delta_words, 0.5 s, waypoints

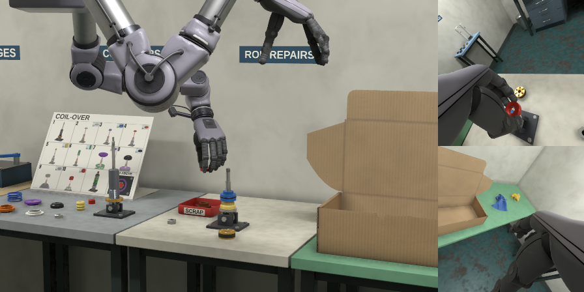R 146 23 1426, 0 100 0, 99 0 11, 96, tips 15 -12 123, 26 105 124, 5 106 125, -16 106 122, -40 102 103. L -40 335 1963, -1 100 0, -36 -1 93, 24, tips 15 -29 124, 22 -67 125, 5 -69 125, -12 -63 122, -32 -64 110. Base. Camera 1286, 0 14 99, 100 0 0

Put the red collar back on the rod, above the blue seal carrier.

R right 0 L right 64 up 16 near 16 tipaway 0 close 15t503480494i499512497m500508497r500500500l500499500 B500500500
